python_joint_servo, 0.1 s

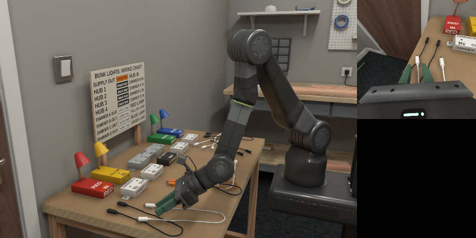R joints -50 50 109 -140 36 -17, 458 427 52, 75 31 -59, 38 -92 0, 27. Torso joints 425. Base. Camera 81 1183 567, 37 -89 -27, -92 -38 -1
arm.servo_j([-0.877, 0.868, 1.896, -2.447, 0.627, -0.297])
arm.gripper.move(0.027)
torso.move(0.425)
base.move(0.000, 0.000, 0.000)

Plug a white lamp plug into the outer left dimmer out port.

arm.servo_j([-0.874, 0.867, 1.896, -2.456, 0.625, -0.290])
